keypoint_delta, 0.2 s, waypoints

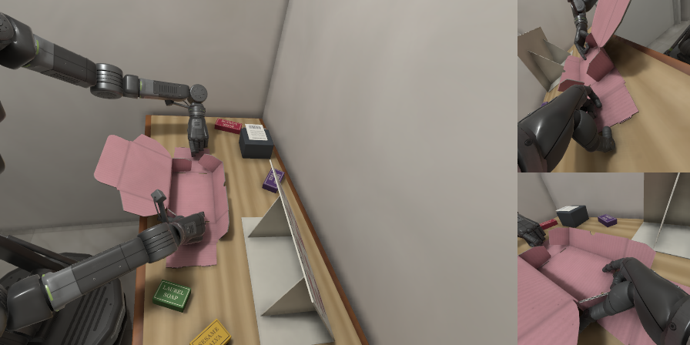R -94 693 536, -33 72 61, 90 5 43, 78, tips 35 -21 114, 23 101 126, 6 44 74, -10 41 66, -20 39 59. L -129 705 877, 3 99 -10, -21 10 97, 25, tips 16 -19 107, 16 -74 108, 6 -44 74, -10 -40 66, -21 -39 60. Base. Camera 716, 12 65 75, 98 -19 0

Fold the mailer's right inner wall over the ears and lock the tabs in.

R499518505504494502475503489t501505502i494500500m500500500r501499500l500500501 L501494498501500492499500501t499499500i500500500m500500501r500501500l501500500 B500500499
